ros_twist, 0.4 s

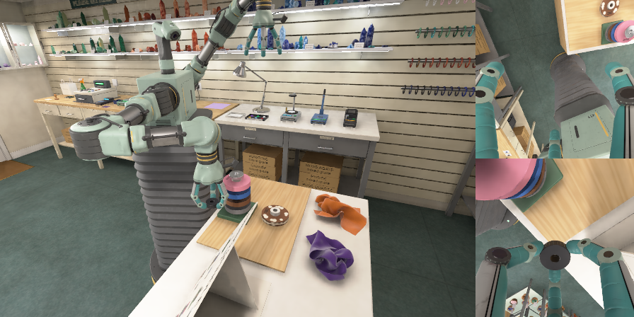R 289 -506 143, 1 0 -100, 4 -100 0, 36, tips 0 -26 146, 23 13 146, -22 13 146. L 453 -31 557, 0 0 -100, 0 -100 0, 142, tips 0 82 147, 71 -41 147, -71 -41 147. Base. Camera 439 -1125 604, -9 89 -44, 100 8 -3

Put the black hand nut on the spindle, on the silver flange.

right_twist: {linear: {x: 0.028, y: 0.046, z: 0.099}, angular: {x: 0.00, y: 0.00, z: 0.69}}
right_gripper: {position: 0.021}
right_thumb: {thumb_x: 0.000, thumb_y: 0.000, thumb_z: 0.000}
right_index: {index_x: 0.000, index_y: 0.000, index_z: 0.000}
right_middle: {middle_x: 0.000, middle_y: 0.000, middle_z: 0.000}
left_twist: {linear: {x: 0.000, y: 0.000, z: 0.000}, angular: {x: 0.00, y: 0.00, z: 0.00}}
left_gripper: {position: 0.142}
left_thumb: {thumb_x: 0.000, thumb_y: 0.000, thumb_z: 0.000}
left_index: {index_x: 0.000, index_y: 0.000, index_z: 0.000}
left_middle: {middle_x: 0.000, middle_y: 0.000, middle_z: 0.000}
cmd_vel: {linear: {x: 0.000, y: 0.000}, angular: {z: 0.000}}
